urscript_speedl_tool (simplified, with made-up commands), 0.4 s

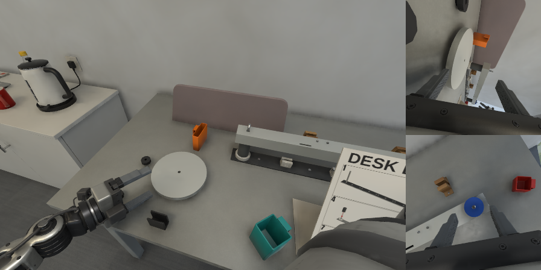R 732 303 237, 22 91 36, 85 0 -52, 62. L -155 420 264, 71 19 68, 13 -98 13, 90. Base. Head -28 42. Camera 1245, 0 67 74, 100 0 0

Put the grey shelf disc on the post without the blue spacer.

right: speedl(in_tool([0.000, 0.000, 0.000, 0.00, 0.00, 0.00]), a=5)
right: rq_move(111)
left: speedl(in_tool([0.002, -0.029, 0.040, -0.01, -0.01, 0.00]), a=5)
left: rq_move(45)
set_base([0.000, 0.000, 0.000])
set_head([0.00, 0.00])
